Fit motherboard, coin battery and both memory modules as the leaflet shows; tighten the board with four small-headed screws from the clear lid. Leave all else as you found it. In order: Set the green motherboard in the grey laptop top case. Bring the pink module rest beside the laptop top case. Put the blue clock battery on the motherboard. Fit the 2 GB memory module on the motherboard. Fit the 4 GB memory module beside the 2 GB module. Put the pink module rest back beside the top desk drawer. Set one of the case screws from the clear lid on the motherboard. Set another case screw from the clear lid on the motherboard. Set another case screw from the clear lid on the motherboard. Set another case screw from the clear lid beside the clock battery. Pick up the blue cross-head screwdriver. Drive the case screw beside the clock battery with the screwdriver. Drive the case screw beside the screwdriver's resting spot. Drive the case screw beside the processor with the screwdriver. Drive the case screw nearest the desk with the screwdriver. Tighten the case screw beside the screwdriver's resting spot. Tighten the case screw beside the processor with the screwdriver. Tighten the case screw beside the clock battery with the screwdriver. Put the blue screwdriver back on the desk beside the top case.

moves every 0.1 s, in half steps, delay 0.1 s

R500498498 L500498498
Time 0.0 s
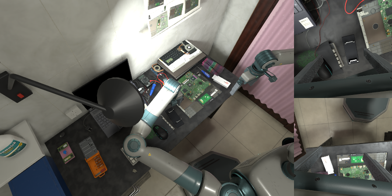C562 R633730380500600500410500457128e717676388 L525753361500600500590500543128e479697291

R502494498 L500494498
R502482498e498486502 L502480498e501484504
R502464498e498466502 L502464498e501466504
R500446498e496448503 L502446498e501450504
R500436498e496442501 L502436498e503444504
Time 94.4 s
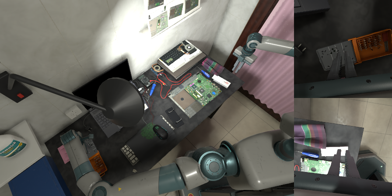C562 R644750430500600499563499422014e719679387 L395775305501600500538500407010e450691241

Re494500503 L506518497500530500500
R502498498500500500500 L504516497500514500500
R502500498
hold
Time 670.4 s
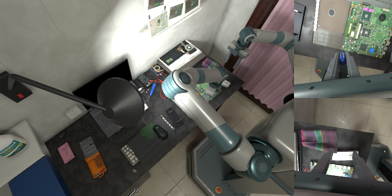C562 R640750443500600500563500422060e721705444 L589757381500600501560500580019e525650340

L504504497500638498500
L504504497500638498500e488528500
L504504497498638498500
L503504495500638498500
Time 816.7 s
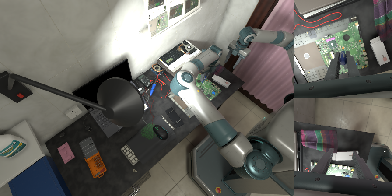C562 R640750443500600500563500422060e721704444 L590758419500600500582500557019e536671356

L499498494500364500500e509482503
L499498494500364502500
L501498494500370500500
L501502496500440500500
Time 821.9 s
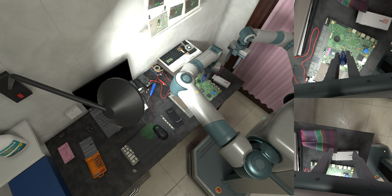C562 R640750443500600500563500422060e721704444 L591758419500600500597499476019e536674356

L497498496500364500500e506482501
L497498496500364500500
L497498494500364500500
L499498494500364500500e509482503
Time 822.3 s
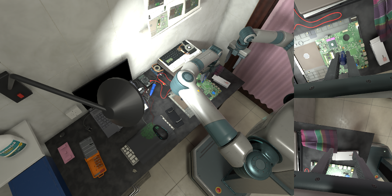C562 R640750443500600500563500422060e721704444 L590758419500600500582500557019e536670356

L499498494500364500500
L499498494500364500500
L499498494500370500500e511480502
L499502496500440500500
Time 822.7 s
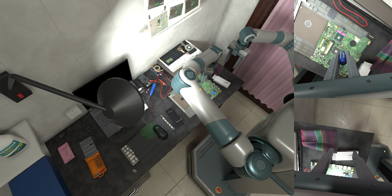C562 R640750443500600500563500422060e721704444 L590758419500600500511500599019e537667356

L500508498500532500500
L500508500500602500500
L500508500500630500500e494532503
L500508500500636498500e494532503
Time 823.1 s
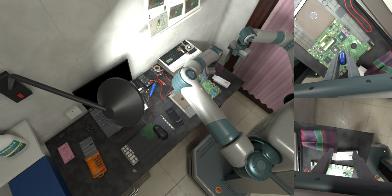C562 R640750443500600500563500422060e721704444 L590758419500600500509500600019e538667356

L500508500500638498500e494528501
L502508500500638500500e496530503
L502508498500638500500e496530503
L502508498500638500500e496526501
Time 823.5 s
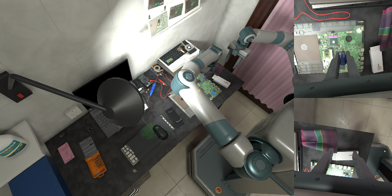C562 R640750443500600500563500422060e721704444 L590758419500600500580500560019e537670356

L502508498500640498500e496526501
L502508498500640498500e498526502
L504508497500638500500e501526504
L503508495500638500500e501524504
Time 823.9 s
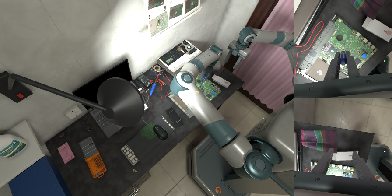C562 R640750443500600500563500422060e721704444 L591758420501600500598499479019e536674356

L503508495500638500500e500520502
L503508493500638500500
L501508494500638500500
L501508494500640498500e496522499
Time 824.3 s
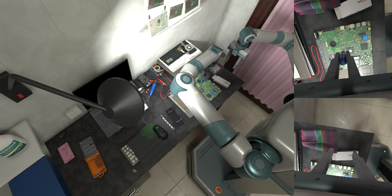C562 R640750443500600500563500422060e721705444 L591758419500600500549500413019e536676356

L499508494500640498500e496518499
L499508494500638500500e500514502
L499508494500638500500
L499508494500638500500
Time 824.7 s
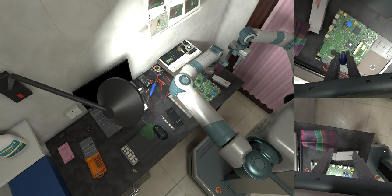C562 R639750443500600500563500422060e721704444 L591758419500600500466500406019e535678356

L497508494500638500500e498518500
L497508494500638500500e500514502
L497508496500638498500e500514502
L495508497500638498500e498518500
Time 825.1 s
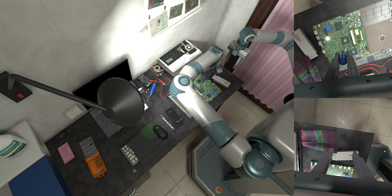C562 R640750443500600500563500422060e721704444 L591758418499600500407499463019e535679356

L497508496500610500500e498512498
L497508496500564500500e498512498
hold
hold
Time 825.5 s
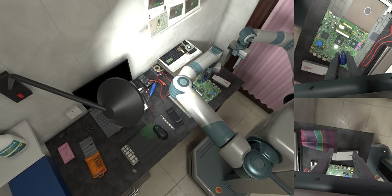C562 R640750443500600500563500422060e721705444 L591758418499600500404499529019e534680356

hold
L499506496500494500500
L499502496500454500500
L502498498500408500500
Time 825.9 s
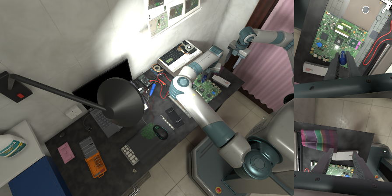C562 R640750443500600500563500422060e721704444 L591758418500600500405500530019e534681356

L502498498500378500500e507496505
L502498498500368500500
L502498498500364500500e507492505
L502498500500364500500
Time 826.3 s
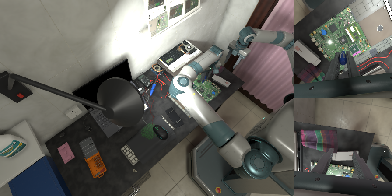C562 R639750443500600500563500422060e721704444 L591758418500600500406500466019e535680356

L502498500500364500500e509494507
L502498500500364500500
L500498500500364502500e507490503
L500498500500364500500
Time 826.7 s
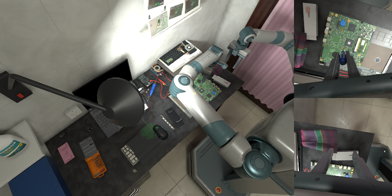C562 R640750443500600500563500422060e721704444 L591758419500600499463500407019e535678356

L500498500500364500500e507488503
L498498500500364500500
L498498500500364500500
L498498498500364500500e504488501
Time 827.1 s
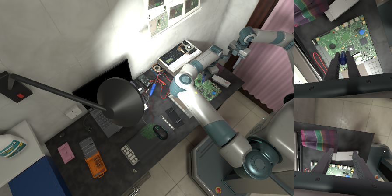C562 R640750443500600500563500422060e721704444 L591758419501600500546499411019e536676356

L498498498500364500500
L497498496500364500500
L497498496500364500500e504486501
L497498496500364500500
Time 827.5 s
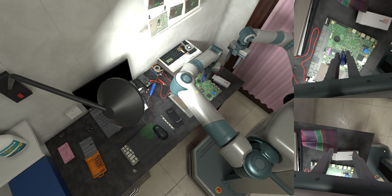C562 R640750443500600500563500422060e721704444 L591758419501600500597499476019e536674356

L497498496500364500500
L497498496500364500500e509482503
L497498494500364500500
L499498494500364500500
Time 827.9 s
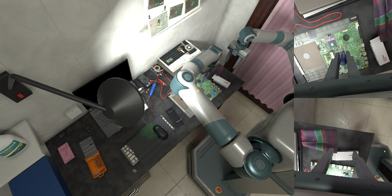C562 R640750443500600500563500422060e721704444 L590758419500600500582499557019e536670356

L499498494500364500500e511478502
L499498494500364500500
L499498494500370500500
L499502496500440500500
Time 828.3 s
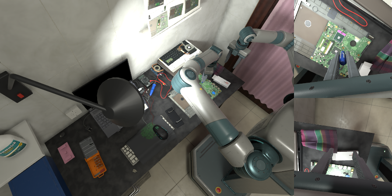C562 R640750443500600500563500422060e721704444 L590758419500600500511500599019e538666356

L500506498500532500500
L500508500500602500500e497528505
L500508500500630500500e497530505
L500508500500636500500e497530505
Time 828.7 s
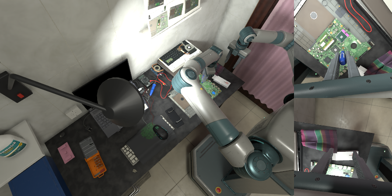C562 R640750443500600500563500422060e721704444 L590758419500600501509500600019e538666356

L500508500500638500500e494534503
L500508500500638500500e496528503
L500508500500638500500
L502508498500638500500
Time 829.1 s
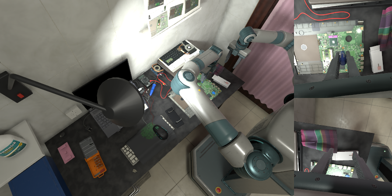C562 R640750443500600500563500422060e721704444 L590758419500600500580500560019e537670356

L502508498500638500500e501528506
L504508497500638500500e501524504
L504508497500638500500e503522506
L503508495500638500500e501526504
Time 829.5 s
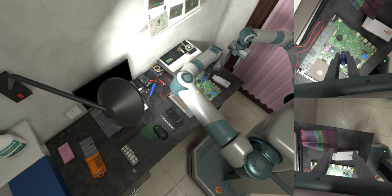C562 R640750443500600500563500422060e721704444 L591758420500600500598500479019e536673356

L501508496500638500500e498522500
L501508494500638498500e496522499
L501508494500638498500e496520499
L501508494500638500500e498518500
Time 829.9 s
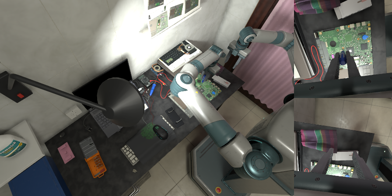C562 R640750443500600500563500422060e721704444 L591758419500600500549500413019e536676356

L501508494500638500500e500518502
L501508494500638500500e500518502
L499508494500640500500e498520500
L499508494500640498500e498518500
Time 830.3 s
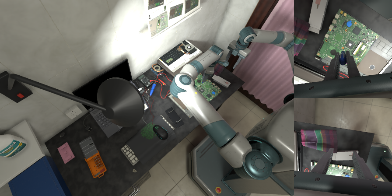C562 R640750443500600500563500422060e721704444 L591758419500600499467499406019e536677356

L497508494500638498500
L497508494500638498500
L497508496500638500500e500516502
L497508496500638500500e500516502
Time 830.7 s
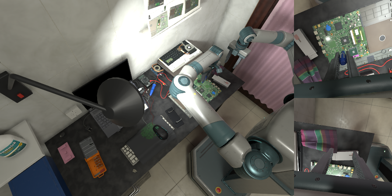C562 R640750443500600500563500422060e721704444 L591758418500600499407500463019e535680356

L497508496500608500500e498512498
L497508496500562500500e498510498
hold
hold
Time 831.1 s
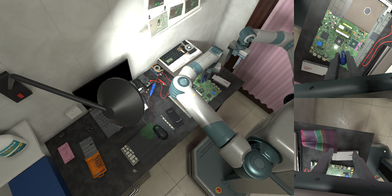C562 R640750443500600500563500422060e721705444 L591758418499600500404499529019e534680356

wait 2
L499504496
L499498496
L499494496500498500500
L499490496500492500500
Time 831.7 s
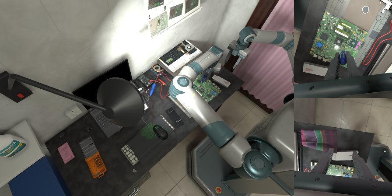C562 R640750443500600500563500422060e721704444 L591758418499600500405499531019e534680356

L503484495500474500500
L505480495500454500500
L509482492500432500500
L509484492500416500500e507484503
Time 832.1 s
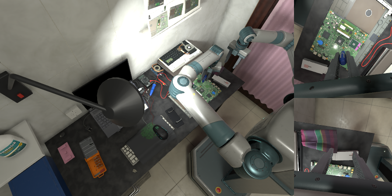C562 R639750443500600500563500422060e721704444 L591756418499600500402499518019e534679356

L511488492500408500500
L511488492500406500500
L510488490500406500500
L510488490500406500500e507486503
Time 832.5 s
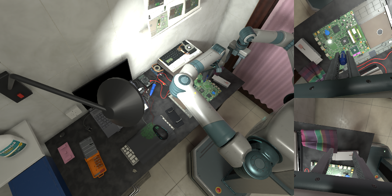C562 R640750443500600500563500422060e721704444 L593754417500600499407499464019e535676356

L510488490500406500500
L510488490500406500500
L510488490500406500500
L510488490500406500500e506482501
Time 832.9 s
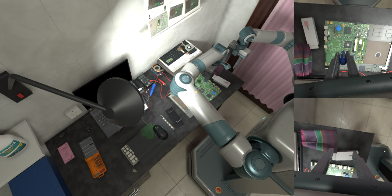C562 R640750443500600500563500422060e721704444 L595752416500600499443499418019e535674356

L511488492500406502500
L511486492500406502500
L511486492500406500500
L510488490500406500500
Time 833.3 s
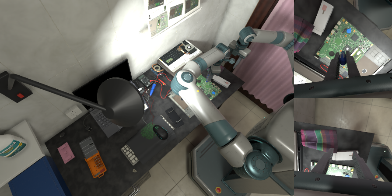C562 R640750443500600500563500422060e721704444 L597750415500600499498499400019e537670356

L509490490500406500500e506482501
L509492490500406500500e508478501
L510494490500406500500e508480501
L510498490500406500500e509488503
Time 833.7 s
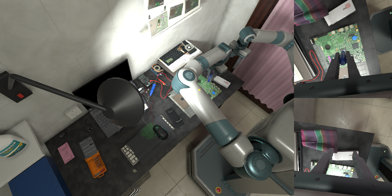C562 R639750443500600500563500422060e721704444 L598749414500600500554500416019e538666356

L511498492500406500500e509488503
L511500492500406500500e511484502
L511500492500406500500
L510500490500406500500
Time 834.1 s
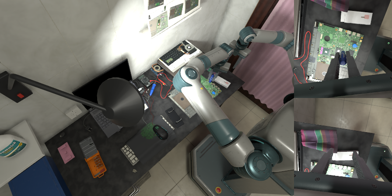C562 R639750443500600500563500422060e721704444 L601749412501600500592499460019e539663356

L511500492500406500500
L510500490500406500500e513480502
L510500490500406500500
L509500490502406500500
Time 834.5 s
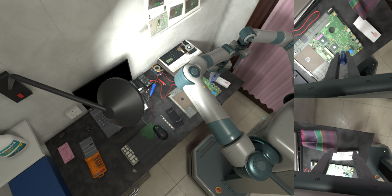C562 R640750443500600500563500422060e721704444 L602749411500600500598500518019e541660356

L509500492502404500500
L509500492500404500500e517480503
L510500490500406500500e521476505
L510500490500406500500e523474504
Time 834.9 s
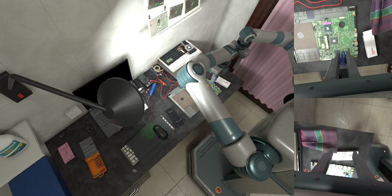C562 R639750443500600500563500422060e721704444 L604750410500600500571500570019e543656356

L510500490500410500500
L509500492500416500500
L507500493500432500500
L505500493500452500500
